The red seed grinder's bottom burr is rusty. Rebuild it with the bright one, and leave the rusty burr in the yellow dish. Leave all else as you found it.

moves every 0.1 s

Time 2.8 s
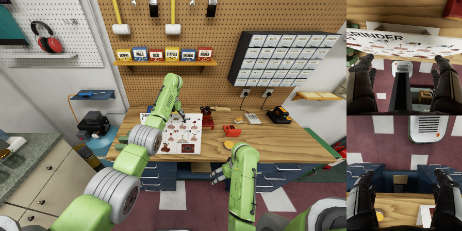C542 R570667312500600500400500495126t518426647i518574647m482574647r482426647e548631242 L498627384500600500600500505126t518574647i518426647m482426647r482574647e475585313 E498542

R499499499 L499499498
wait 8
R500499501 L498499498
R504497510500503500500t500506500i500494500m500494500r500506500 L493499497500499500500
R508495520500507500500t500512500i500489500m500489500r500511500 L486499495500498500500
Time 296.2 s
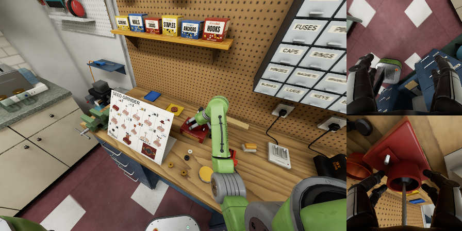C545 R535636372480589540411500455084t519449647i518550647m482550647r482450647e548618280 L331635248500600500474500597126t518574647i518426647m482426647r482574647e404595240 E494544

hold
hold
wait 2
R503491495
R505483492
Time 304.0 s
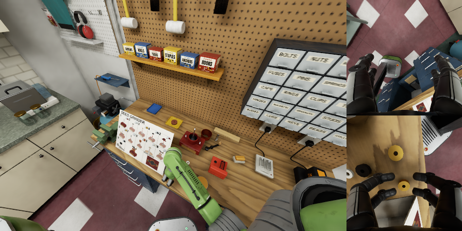C545 R499693313500600500435500424033t519475631i518525630m482524631r482475631e545633251 L331634248500600500474500597126t518574647i518426647m482426647r482574647e404593241 E494544

R501511499501501501500
R501510500
R501509499
R501505499500500500500
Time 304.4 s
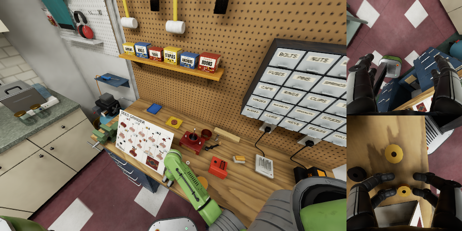C545 R499697313499600500435500424033t519475631i518525630m482525631r482475631e546634251 L331634248500600500474500597126t518574647i518426647m482426647r482574647e404593241 E494544

hold
hold
Rt500503500i500497500m500497500r500503500
Rt500505500i500495500m500495500r500505500
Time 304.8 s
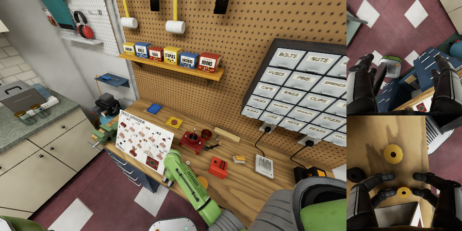C545 R499698313500600500435500424032t519476631i518524630m482524631r482476631e546635251 L331634248500600500474500597126t518574647i518426647m482426647r482574647e405593241 E494544

Rm500495500r500505500
Rt500503500i500495500m500495500r500505500
Rt500502500i500495500m500500499r500499500
Rt500502500m500500499r500499500
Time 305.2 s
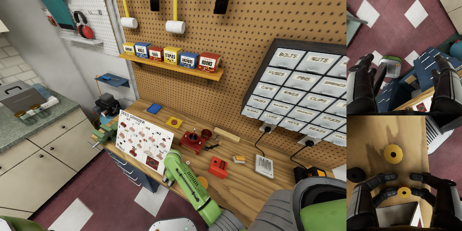C545 R499698313500600500435500424020t519481631i518517630m482521631r482478631e546635251 L331634248500600500474500597126t518574647i518426647m482426647r482574647e404593241 E494544

Rt500503499i500497500
Rt500504499
Rt500500499i500498499m500498499r500503498
Rt500500499i500495498m500494498r500507497
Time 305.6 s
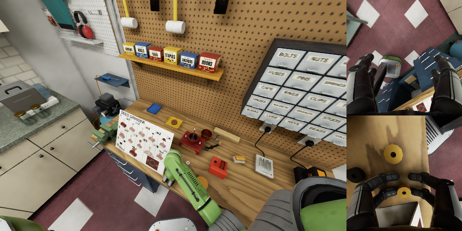C545 R500698313500600500435500424015t519483630i518515630m482521630r482478630e546635251 L331634248500600500474500597126t518574647i518426647m482426647r482574647e405593241 E494544

Rt500502498i500492496m500490496r500510496
Rt500504498i500492496m500489496r500511496
hold
Ri500498499r500510496
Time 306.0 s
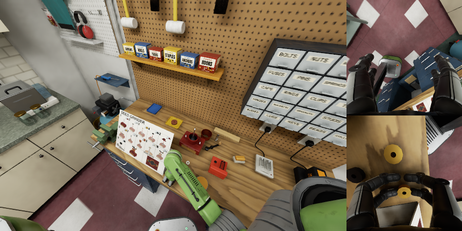C545 R499698313500600500435500424004t519487628i518506626m482520630r482480630e546635251 L331634248500600500474500597126t518574647i518426647m482426647r482574647e404593241 E494544

hold
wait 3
R501490500
R503479502
R510468509
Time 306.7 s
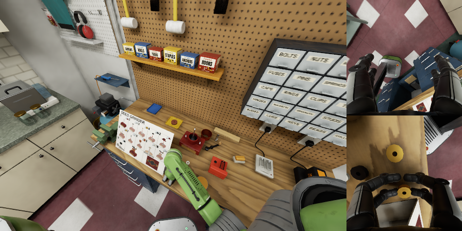C545 R500695313500600500435500424003t519487628i518506626m482520630r482480630e546633251 L331634248500600500474500597126t518574647i518426647m482426647r482574647e404593241 E494544

R519463516500499500500
R527462524500498500500
R531463529500497500500
R534466531500497500500
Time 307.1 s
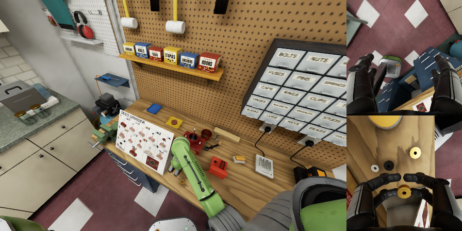C545 R509679323499600501437500423003t519487628i518506626m482520630r482480630e545629255 L331634248500600500474500597126t518574647i518426647m482426647r482574647e404593241 E494544

R535468532500497499500
R536470533500497499500
R536471534500497500500
R538474535500496500500
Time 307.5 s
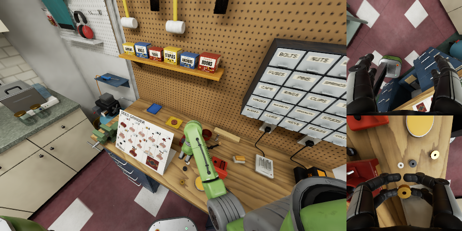C545 R524666337499600500440499420003t519487628i518506626m482520630r482480630e544623265 L331634248500600500474500597126t518574647i518426647m482426647r482574647e404593241 E494544

R539477535500496499500
R540482536500497499500e506484532
R540488536501497499500
R536499533
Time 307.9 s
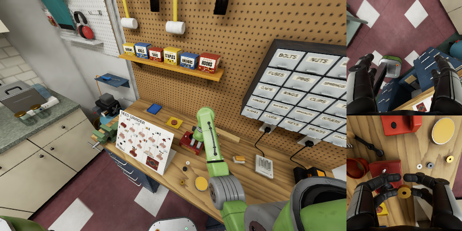C545 R540660352499600499444499417003t519487628i518506626m482520630r482480630e546618278 L331635248500600500474500597126t518574647i518426647m482426647r482574647e404594240 E494544

R530511528501498500500
R523524520501498500500
R516532513
R508532506
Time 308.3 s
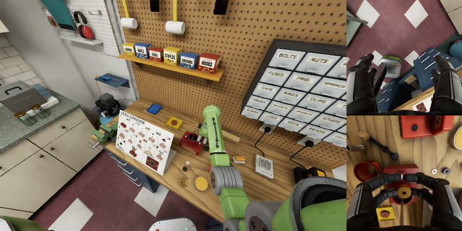C545 R549666361499600499447498415003t519487628i518506626m482520630r482480630e549621286 L331635248500600500474500597126t518574647i518426647m482426647r482574647e404594240 E494544

R503526502
R501516499
R500507499
R500501499501499500500
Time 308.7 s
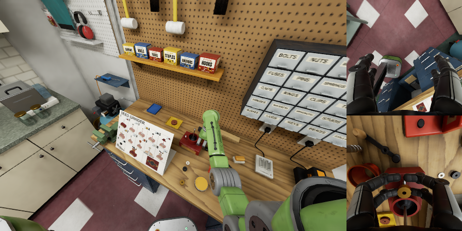C545 R550675363499600500447499415003t519487628i518506626m482520630r482480630e549624286 L331635248500600500474500597126t518574647i518426647m482426647r482574647e404594240 E494544

hold
R501500499
hold
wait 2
R501503499
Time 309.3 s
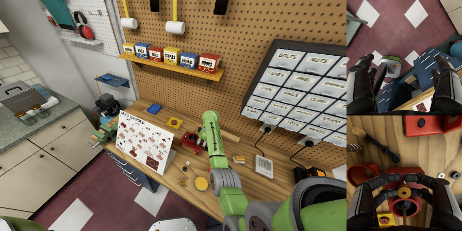C545 R550676362499600500447500415003t519487628i518506626m482520630r482480630e549624286 L331635248500600500474500597126t518574647i518426647m482426647r482574647e404594240 E494544

R501506499
R501507499
R501505500
R501503499
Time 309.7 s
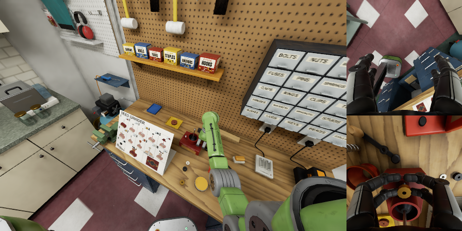C545 R550678362499600500447500415003t519487628i518506626m482520630r482480630e549625286 L331635248500600500474500597126t518574647i518426647m482426647r482574647e404594240 E494544

R501501499
hold
hold
R501504499
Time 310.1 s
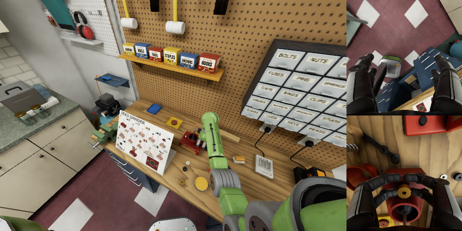C545 R550679363499600500447500415003t519487628i518506626m482520630r482480630e549626286 L331635248500600500474500597126t518574647i518426647m482426647r482574647e404594240 E494544

R501507499
R501506499
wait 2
Rm500491496
Rt500497501i500505502m500494497r500507497
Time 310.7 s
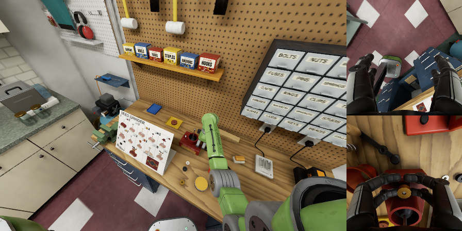C545 R550681363499600500447500415003t519487628i518506626m482519630r482480630e549626286 L331635248500600500474500597126t518574647i518426647m482426647r482574647e404594240 E494544

Rt500492502i500512504m500501499r500500499
Rt500489503i500517505m500505501r500496501
Rt500491502i500514503m500506501r500496501
Rr500496501
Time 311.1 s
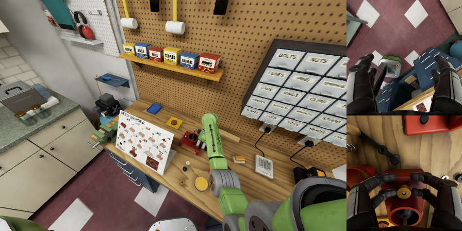C545 R550681362499600500447500415029t519477631i518521631m482523630r482476631e549626286 L331635248500600500474500597126t518574647i518426647m482426647r482574647e404594240 E494544

Rm500502500r500498500
hold
hold
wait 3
R508499492
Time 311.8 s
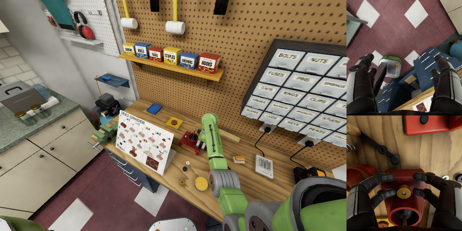C545 R550681362499600500447500415034t519475631i518525631m482525631r482475631e549626286 L331635248500600500474500597126t518574647i518426647m482426647r482574647e404594240 E494544

R515499488500500499500
R519499501
R517499517
R504499515
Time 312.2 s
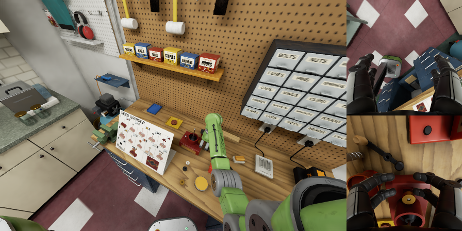C545 R556681364500600500447500415034t519475631i518525631m482526631r482475631e551626288 L331635248500600500474500597126t518574647i518426647m482426647r482574647e404594241 E494544

R490500504
R484500501m500496500
R485500506m500495499
R490500514m500493499
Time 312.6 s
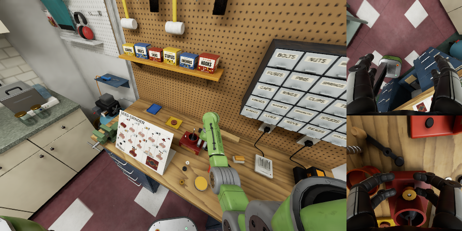C545 R552681365500600500448500415034t519475631i518525631m482530632r482475631e549625289 L330635248500600500474500597126t518574647i518426647m482426647r482574647e404594241 E494544

R493499516m500492498
R486499493m500489498
R480501468m500488497
R491500471m500493498
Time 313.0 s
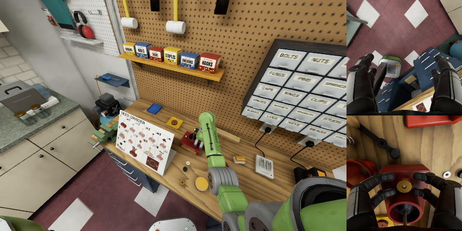C545 R546681362500600500448500415034t519475631i518525631m482522630r482474631e548626284 L331635248500600500474500597126t518574647i518426647m482426647r482574647e405594239 E494544

R508499489m500501500r500501500
R516501495m500504501
R515501491r500508498
R509501482r500509497
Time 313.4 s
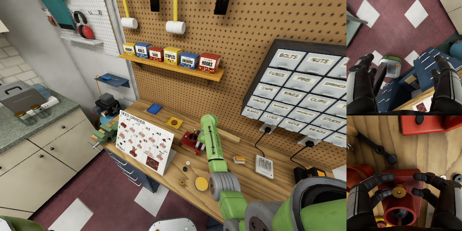C545 R549681360500600500447500415034t519475631i518525631m482523630r482469632e549627282 L331635247500600500474500597126t518574647i518426647m482426647r482574647e405594240 E494544

R507501481r500511496
R515501506m500501500r500513496
R524500533r500513496
R512499529r500505499
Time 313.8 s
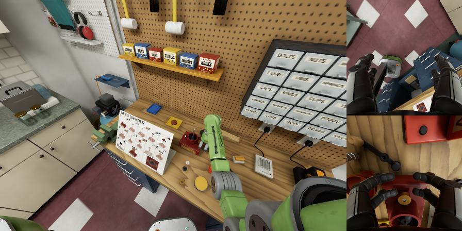C544 R555681363500600500447500415034t519475631i518525631m482525631r482479629e551626287 L331635248500600500474500597126t518574647i518426647m482426647r482574647e404594241 E494544

R493500508r500498501
R483500500r500495502
R484499505m500494500
R490500513m500493499
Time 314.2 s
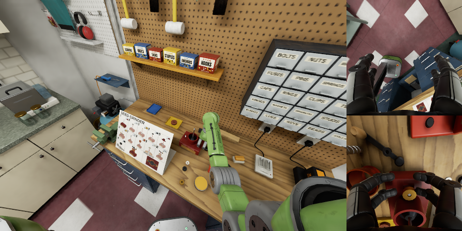C545 R551681365500600500448500415034t519475631i518525631m482531632r482476630e549625289 L330635248500600500474500597126t518574647i518426647m482426647r482574647e404594241 E494544

R493500515m500492498
R486500493m500489497
R480500469m500488497
R491500471m500493498
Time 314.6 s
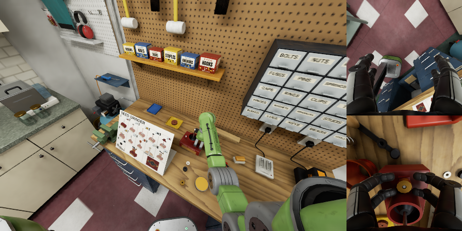C545 R546681362500600500447500415034t519475631i518525631m482522630r482475631e548626284 L331635248500600500474500597126t518574647i518426647m482426647r482574647e405594239 E494544

R508499489m500501500
R516500495m500504501r500506498
R515501491r500508497
R509501482r500509497
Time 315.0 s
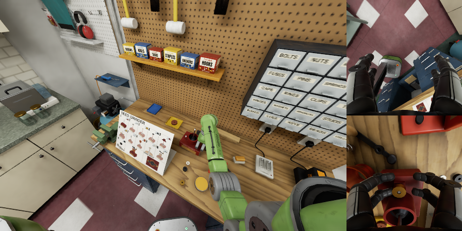C545 R549681360500600500447500415034t519475631i518525631m482523630r482469632e549627282 L331635247500600500474500597126t518574647i518426647m482426647r482574647e405594240 E494544

R507501480r500510497
R515501505m500501500r500512496
R523500533r500513496
R512499529r500505499
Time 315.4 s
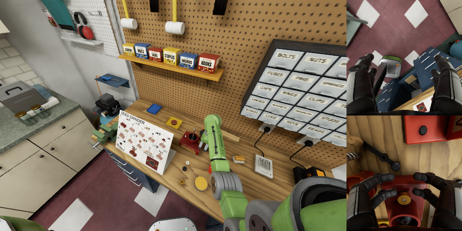C544 R555681363500600500447500415034t519475631i518525631m482525630r482478629e551626287 L331635248500600500474500597126t518574647i518426647m482426647r482574647e404594241 E494544

R494500508r500498501
R484500500r500496502
R484500505m500495500r500496502 L501499499
R490500513m500493499
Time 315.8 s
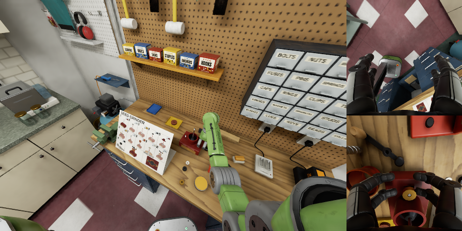C545 R552681365500600500448500415034t519475631i518525631m482530631r482476630e549625289 L331635248500600500474500597126t518574647i518426647m482426647r482574647e404594241 E494544

R493499515m500492499
R486500494m500490498r500499500
R480500469m500488497e492513470
R491500471
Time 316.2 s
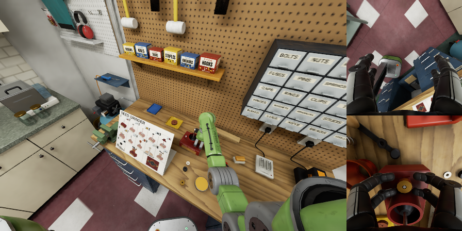C545 R546681362500600500447500415034t519475631i518525631m482523630r482475631e548626284 L331635248500600500474500597126t518574647i518426647m482426647r482574647e405594239 E494544

R508499488m500501500
R516501494m500504501r500506498
R515501490r500508497
R509501482r500509497
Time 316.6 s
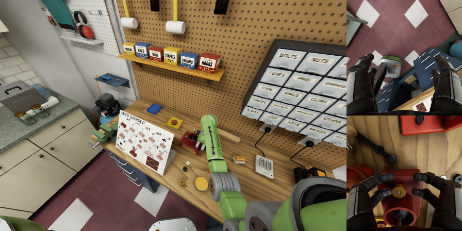C545 R550681359500600500447500415034t519475631i518525631m482524630r482468633e549627282 L331635247500600500474500597126t518574647i518426647m482426647r482574647e405594240 E494544

R506501481r500511496
R515501506r500513496
R525500533r500514495
R522499533r500505498
